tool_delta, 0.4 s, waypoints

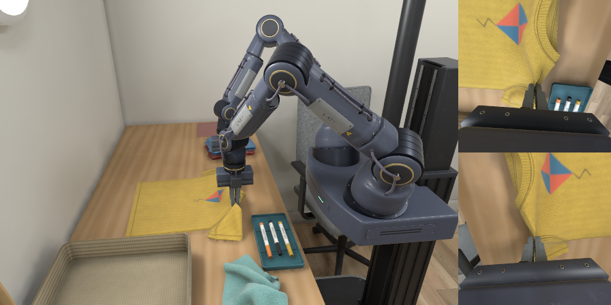R -21 623 1157, 0 100 0, -99 0 -11, 3. L 7 625 911, 0 100 0, 99 0 11, 4. Base. Camera 1473, -1 44 90, 100 2 0

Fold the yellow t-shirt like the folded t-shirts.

R500506470500500500497 L500494470500500500497 B500500500
